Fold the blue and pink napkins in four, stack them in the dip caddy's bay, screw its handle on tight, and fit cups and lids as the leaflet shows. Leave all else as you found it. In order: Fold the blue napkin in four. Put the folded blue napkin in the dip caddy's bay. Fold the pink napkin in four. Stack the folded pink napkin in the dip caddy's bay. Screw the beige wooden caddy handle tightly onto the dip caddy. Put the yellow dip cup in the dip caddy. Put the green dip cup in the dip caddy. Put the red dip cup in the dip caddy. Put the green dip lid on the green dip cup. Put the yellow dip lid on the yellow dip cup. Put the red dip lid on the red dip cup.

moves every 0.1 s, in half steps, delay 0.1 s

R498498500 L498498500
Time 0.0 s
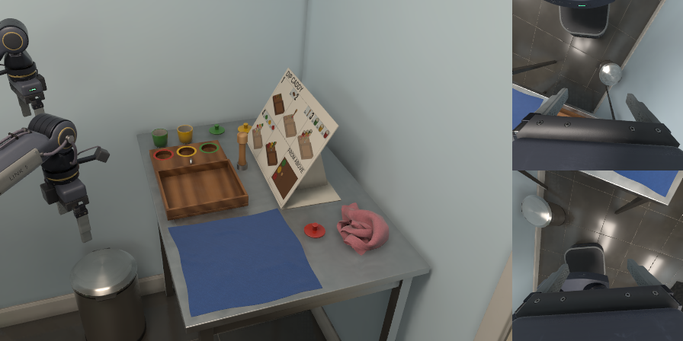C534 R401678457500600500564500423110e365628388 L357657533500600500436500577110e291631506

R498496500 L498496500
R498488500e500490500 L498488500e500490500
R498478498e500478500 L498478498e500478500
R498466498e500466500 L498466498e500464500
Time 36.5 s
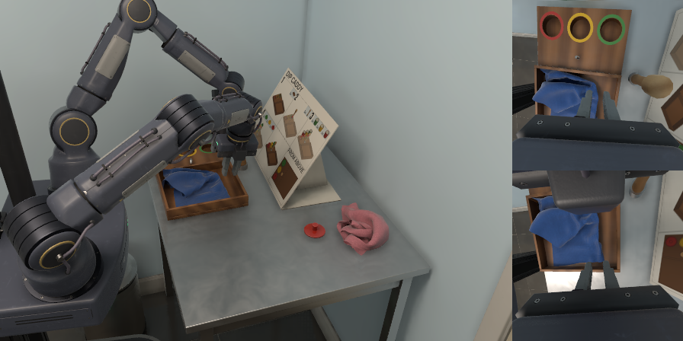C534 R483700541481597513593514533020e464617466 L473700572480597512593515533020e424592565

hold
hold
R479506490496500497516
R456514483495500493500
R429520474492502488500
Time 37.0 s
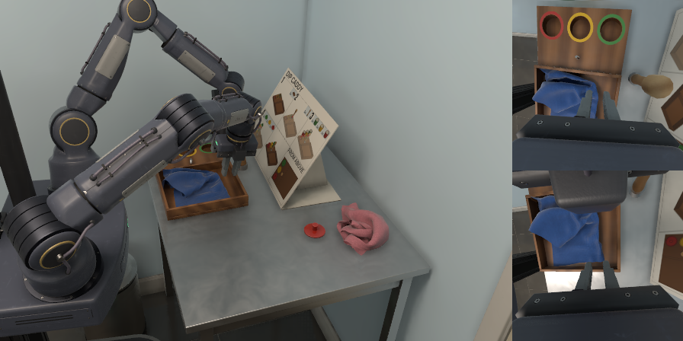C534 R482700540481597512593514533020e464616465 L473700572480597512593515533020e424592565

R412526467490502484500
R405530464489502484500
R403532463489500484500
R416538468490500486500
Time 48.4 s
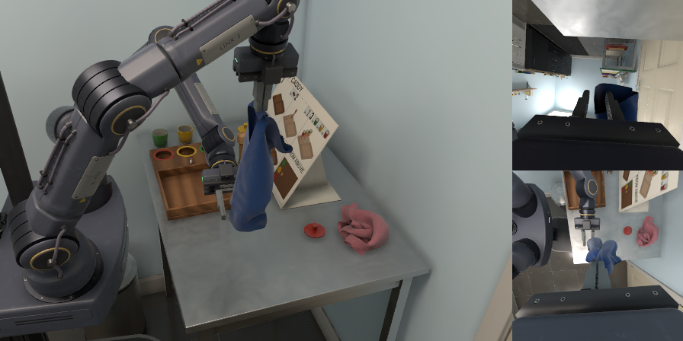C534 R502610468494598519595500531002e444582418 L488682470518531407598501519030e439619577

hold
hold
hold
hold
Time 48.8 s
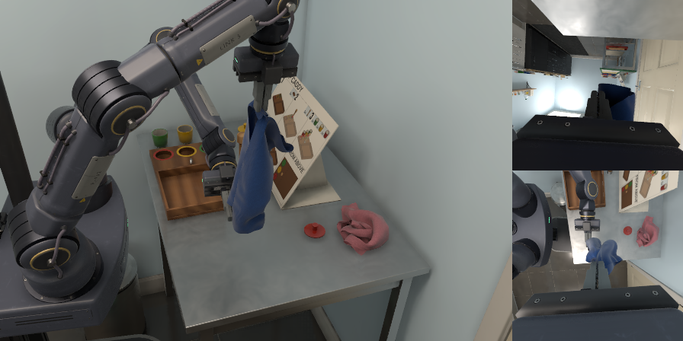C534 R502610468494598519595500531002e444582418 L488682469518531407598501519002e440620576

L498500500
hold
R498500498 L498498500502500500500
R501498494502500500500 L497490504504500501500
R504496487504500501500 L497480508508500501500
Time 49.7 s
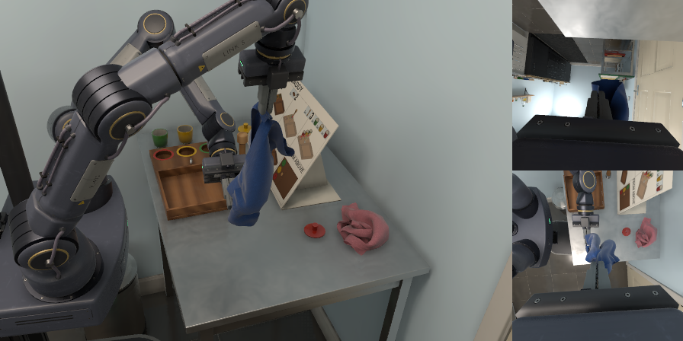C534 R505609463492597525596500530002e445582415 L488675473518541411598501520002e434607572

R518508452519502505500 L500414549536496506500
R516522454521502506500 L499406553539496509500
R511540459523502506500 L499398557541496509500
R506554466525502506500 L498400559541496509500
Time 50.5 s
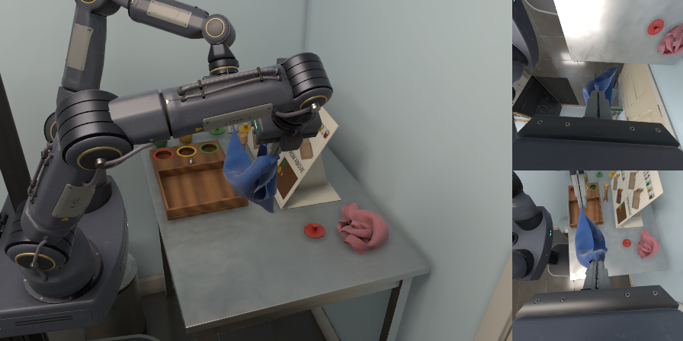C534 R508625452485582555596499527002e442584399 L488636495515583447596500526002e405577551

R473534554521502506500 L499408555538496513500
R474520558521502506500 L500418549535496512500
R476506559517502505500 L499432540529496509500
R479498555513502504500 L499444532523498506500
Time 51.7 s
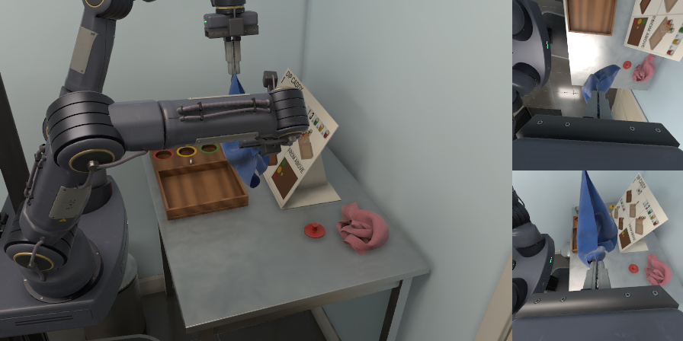C534 R500631471481567572597500525002e440584397 L488610511506598481595500530002e413577543

L498500500
R495498503
hold
hold
R498500500
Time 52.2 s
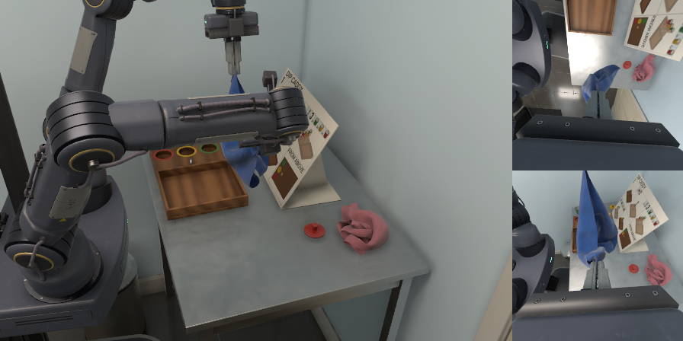C534 R500631471481567572597500525002e440584397 L488610511506598481595500530002e413577543

hold
hold
R498498500
hold
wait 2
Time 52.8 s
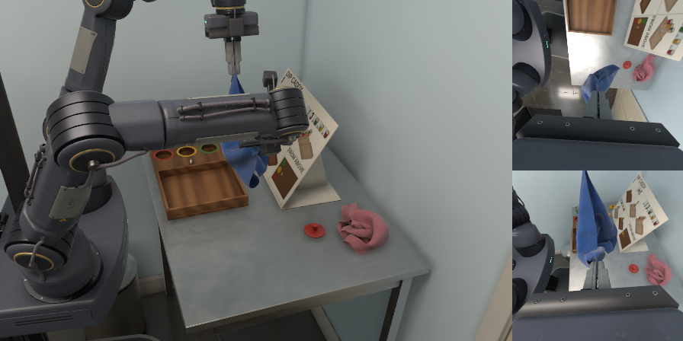C534 R500631471481567572597500525002e440584397 L488610511506598481595500530002e413577543

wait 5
R498498500500500500540
R498500500500500500540
R498500500500500500540
R496500499500500500540
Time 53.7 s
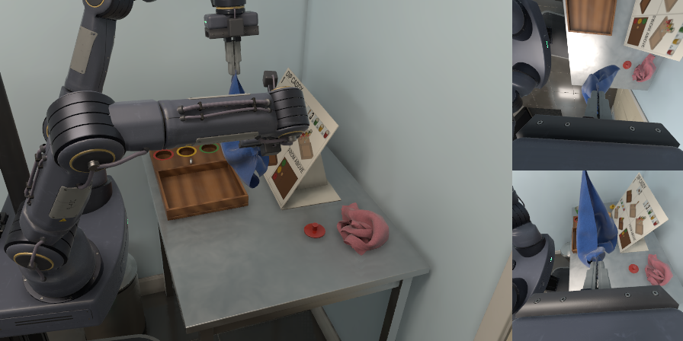C534 R500631471481567572597500525008e440584397 L488610511506598481595500530002e413577543

R496498501500500500540
R498498502500500500540
R498500500500500498534
R499510496502500500500
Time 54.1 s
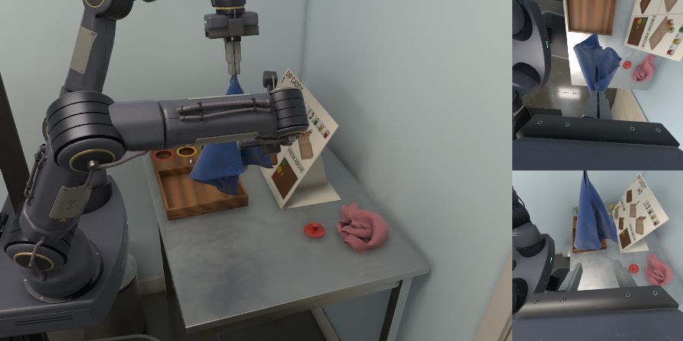C534 R500631471481567572597500525065e440584397 L488610511506598481595500530002e413577543

R500520490506500501500
R505538485514502502500
R506556477520502503500
R507572471523502506500
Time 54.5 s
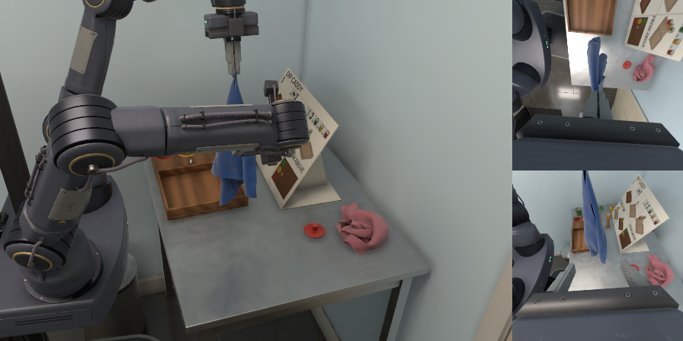C534 R501636469481564575597500525085e441585395 L488610511506598481595500530002e413577543

R510580467525502506500
R512586465527502507500
R512586465527502507500
R509576469525502506500
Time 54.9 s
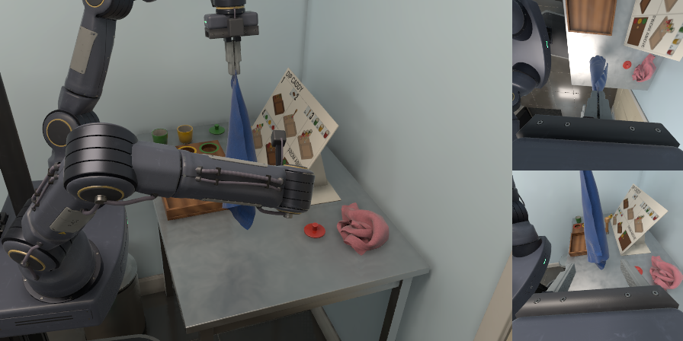C534 R503652463479549585597500524085e447593388 L488610511506598481595500530002e413577543

R507564473521502506500
R503544480516502503500
R502530488510502502500
R499514496
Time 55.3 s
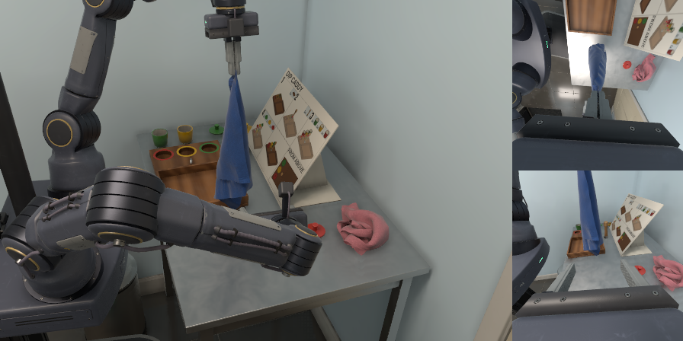C534 R505666457479534592597500522085e455604381 L488610511506598481595500530002e413577543

hold
R498500500500500500500
hold
hold
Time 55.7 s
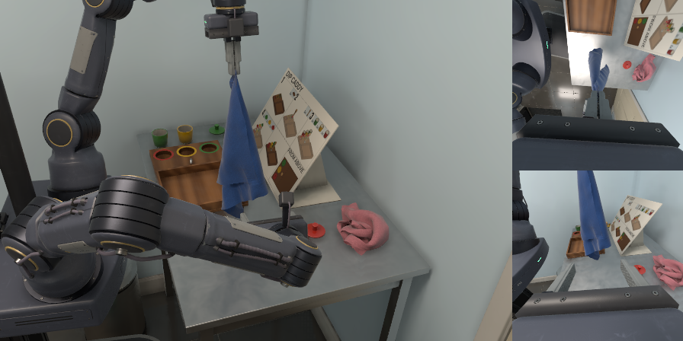C534 R505668456479532593598500522085e455606380 L488610511506598481595500530002e413577543

hold
hold
hold
hold
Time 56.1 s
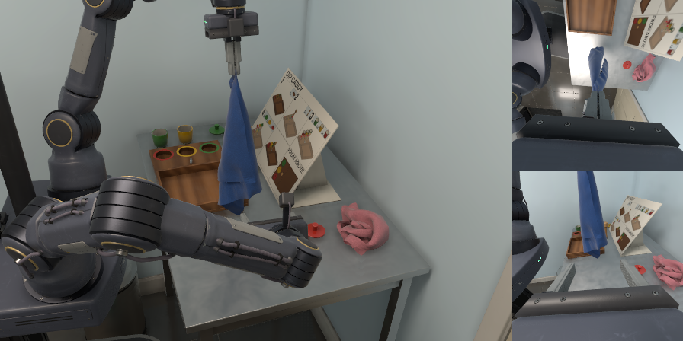C534 R506668456479532593598500522085e456606380 L488610511506598481595500530002e413577543

hold
hold
hold
hold
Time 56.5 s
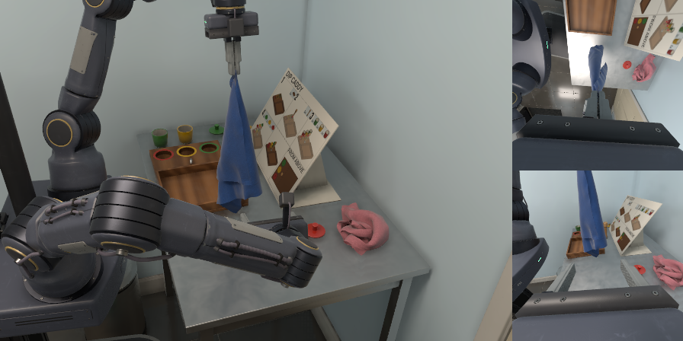C534 R506668456479532593598500522085e456606380 L488610511506598481595500530002e413577543

hold
hold
hold
hold
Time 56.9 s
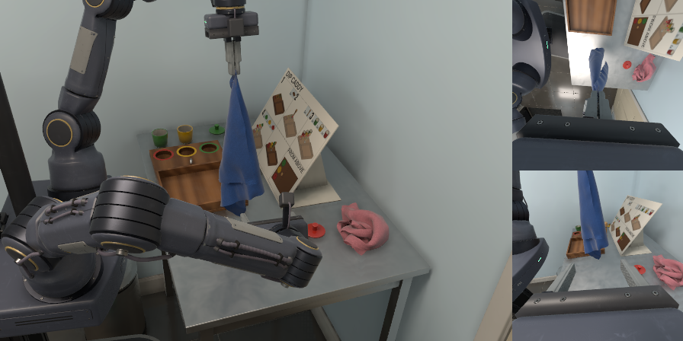C534 R506668456479532593598500522085e456606380 L488610511506598481595500530002e413577543

hold
hold
hold
hold
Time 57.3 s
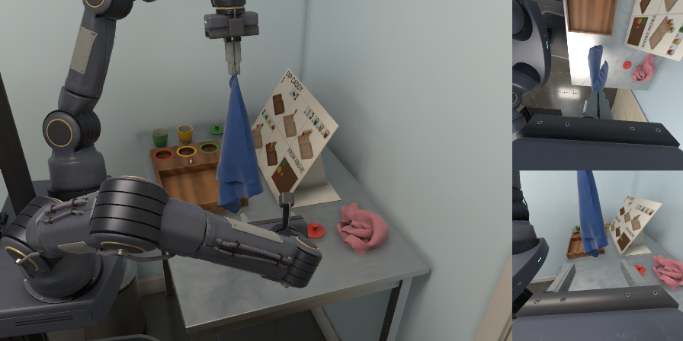C534 R506668456479532593598500522085e456606380 L488610511506598481595500530002e413577543

hold
hold
hold
hold
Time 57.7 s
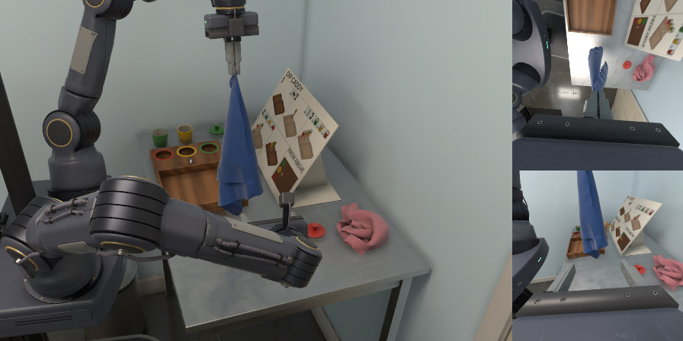C534 R506668456479532593598500522085e456606380 L488610511506598481595500530002e413577543

hold
hold
hold
hold
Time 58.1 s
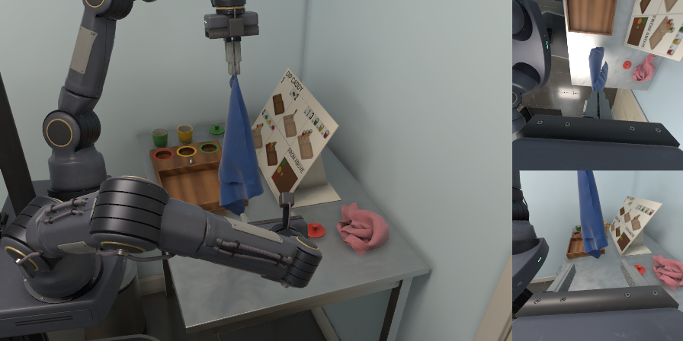C534 R506668456479532593598500522085e456606380 L488610511506598481595500530002e413577543

hold
hold
hold
hold
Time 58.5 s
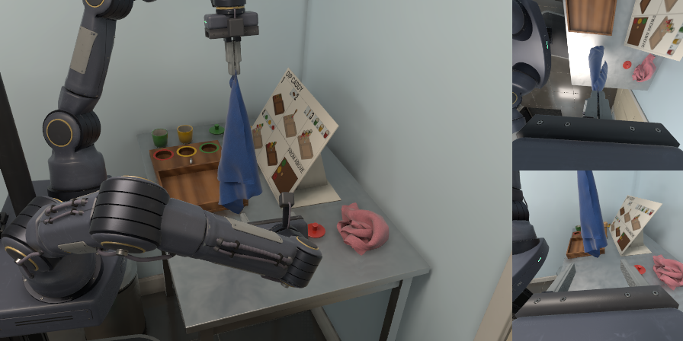C534 R506668456479532593598500522085e456606380 L488610511506598481595500530002e413577543

hold
hold
hold
hold
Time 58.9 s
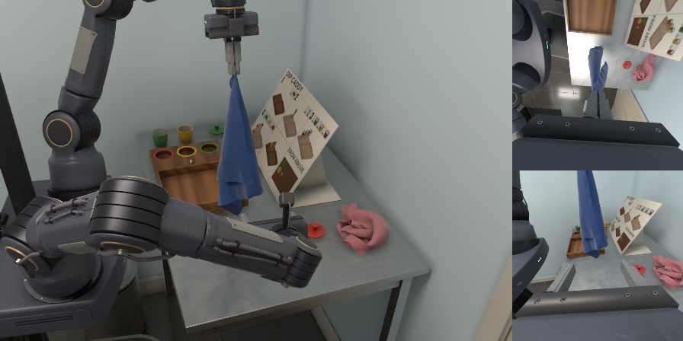C534 R506668456479532593598500522085e456606380 L488610511506598481595500530002e413577543

hold
hold
hold
hold
hold
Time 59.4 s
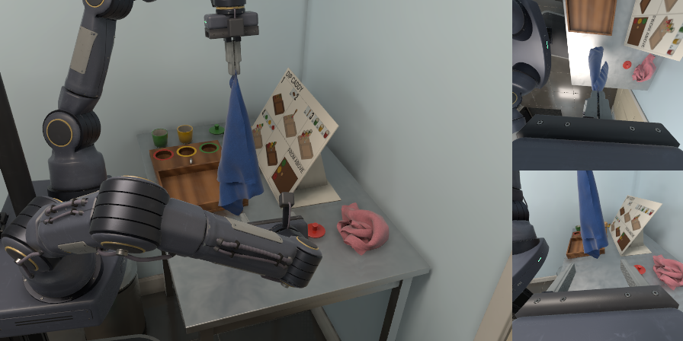C534 R506668456479532593598500522085e456606380 L488610511506598481595500530002e413577543

hold
hold
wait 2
R495498503500500500471 L496500501502502500500
R495498505500498500500 L496500501502508500500
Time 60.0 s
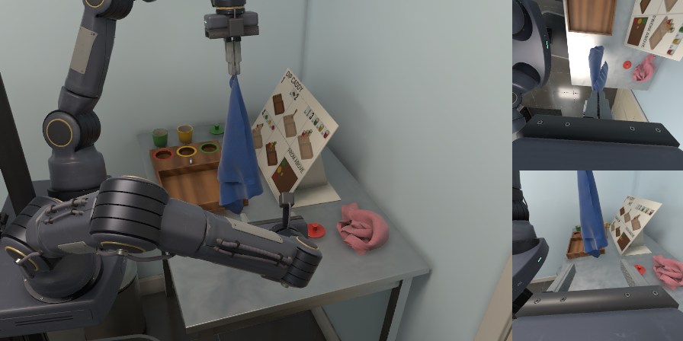C534 R506668456479532593598500522085e456606380 L488610511506598481595500530002e413577543

R493498507500496500500 L494500499502516498500
R492500509500494500500 L494500499504522499500
R490500512500494500500 L492502499504528499500
R487500516500492500500 L492502499506534499500
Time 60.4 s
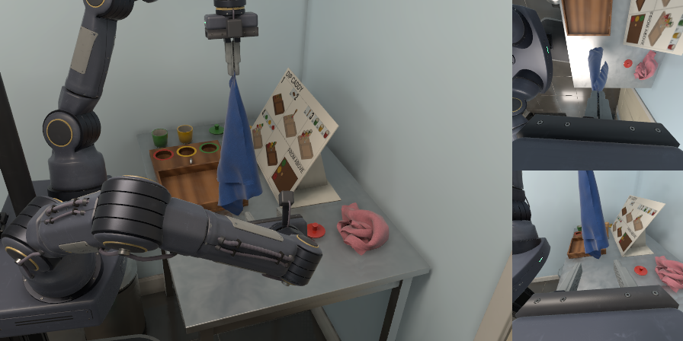C534 R505668457477532592597500524056e456607381 L487610510505598483598499520002e413577543

R485500520500492500500 L492502501507542497500
R485500520500490498500 L490502500509546497500
R484502522500490498500 L490502500509550497500
R484502522500488500500 L490502498509550497500
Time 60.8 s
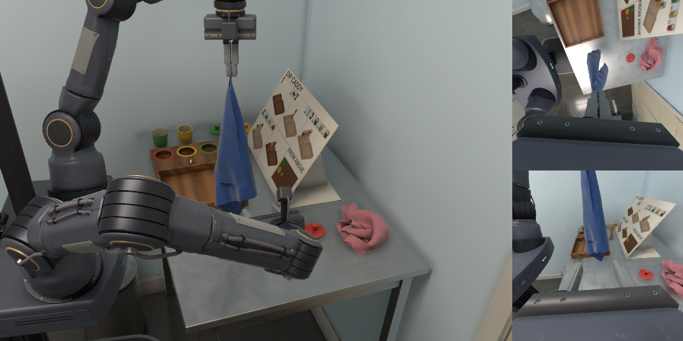C534 R502668461471531591595500530056e458607382 L486611510501599487600497492002e415578543

R482502521500488500500 L490502498507550497500
R484500522500490500500 L490502498509550497500
R482500521500490500500 L490502498509550497500
R482502521498490500500 L490502498509550497500
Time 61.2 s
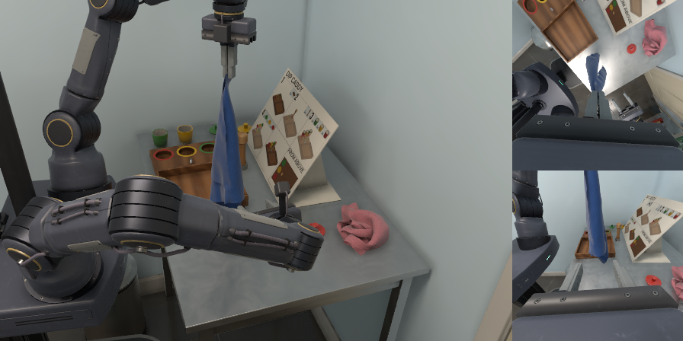C534 R499669465465531588593500537056e460608384 L485612510499600492591497458002e416578542

R485502518498490500500 L492504499507546497500
R487500516500492500500 L492502501506540499500
R489500514500492500500 L494500501504532499500
R490500512500494500500 L494500499504526499500
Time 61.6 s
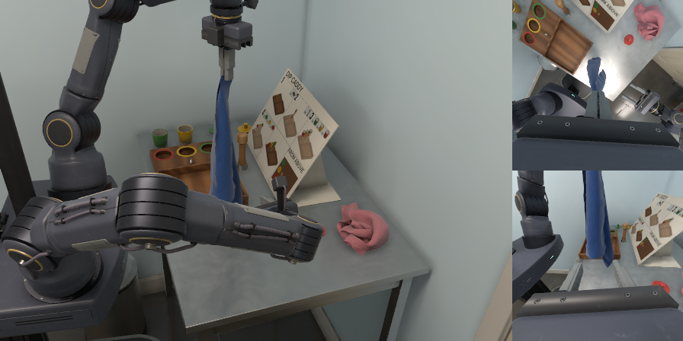C534 R497669469459532585590500544056e462609387 L484613509499600498572499431002e416578542

R492500509500496500500 L496500499502518498500
L496500499502512498500
hold
L496500501500502500500
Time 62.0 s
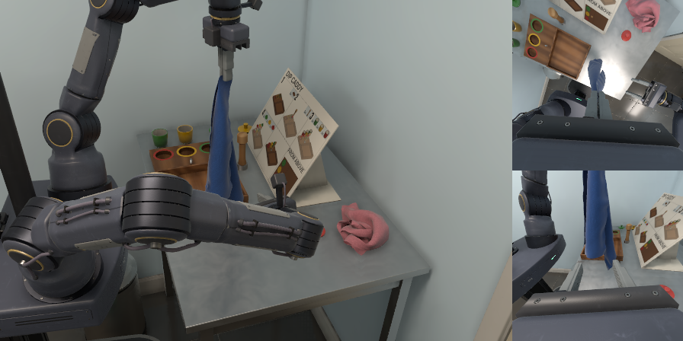C534 R496670470456532584589500547056e463610388 L483613509500600500562500421002e416578542

hold
hold
hold
hold
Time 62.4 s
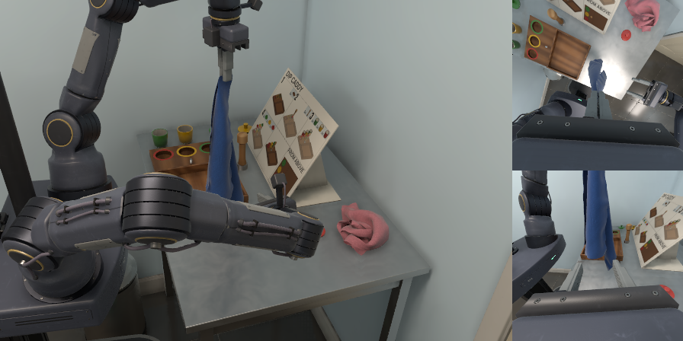C534 R496670470456532584589500546056e463610388 L483613509500600500561500421002e416578543

hold
hold
hold
hold
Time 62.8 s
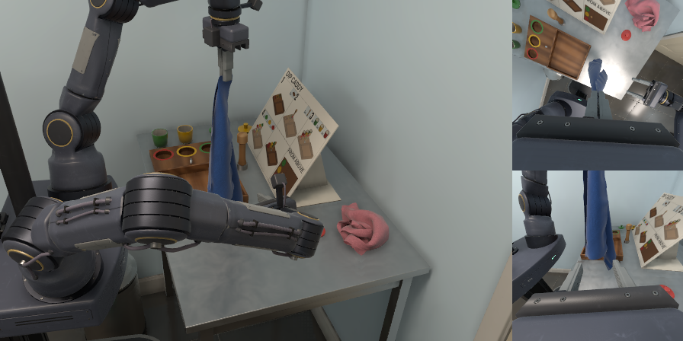C534 R496670470456532584589500546056e463610388 L483613509500600500561500421002e416578543

hold
hold
hold
hold
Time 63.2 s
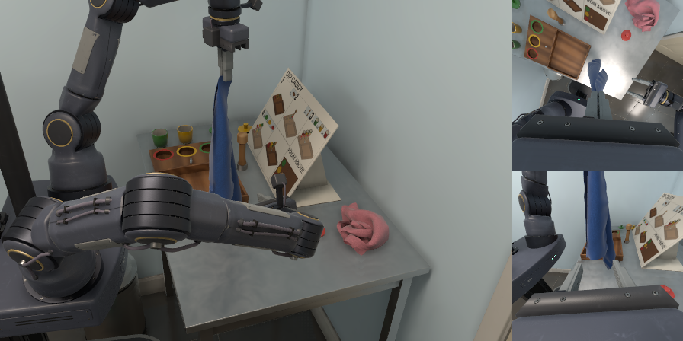C534 R496670470456532584589500546056e463610388 L483613509500600500561500421002e416578543

hold
hold
hold
hold
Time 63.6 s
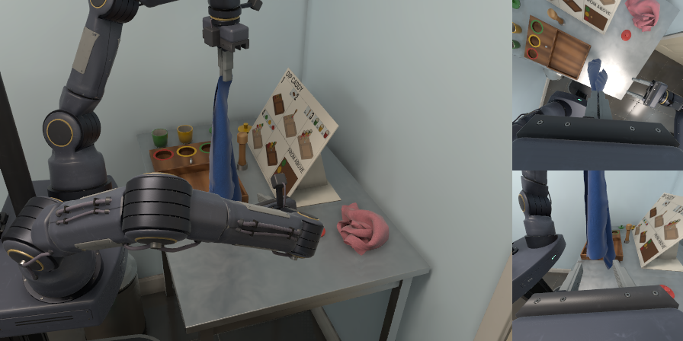C534 R496670470456532584589500546056e463610388 L483613509500600500561500421002e416578543

hold
hold
hold
hold
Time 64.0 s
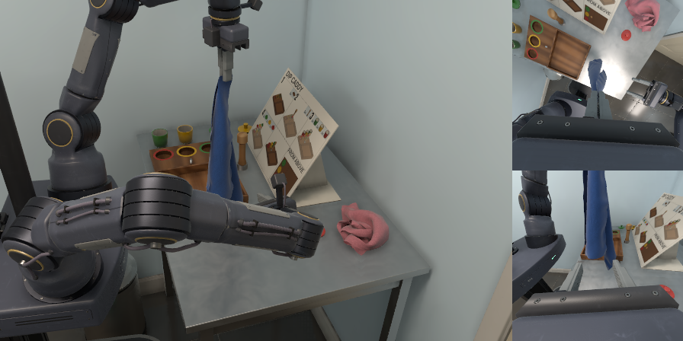C534 R496670470456532584589500546056e463610388 L483613509500600500561500421002e416578543

hold
hold
hold
hold
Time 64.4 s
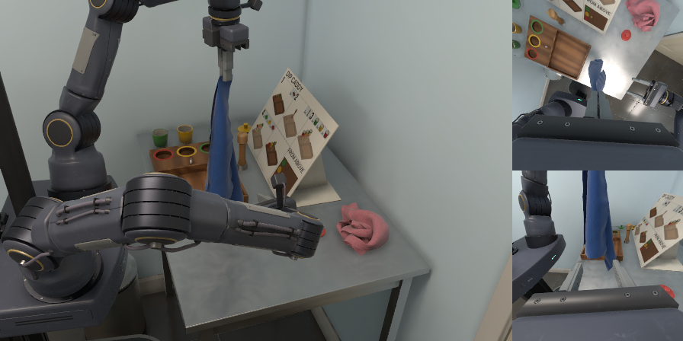C534 R496670470456532584589500546056e463610388 L483613509500600500561500421002e416578543

hold
hold
hold
hold
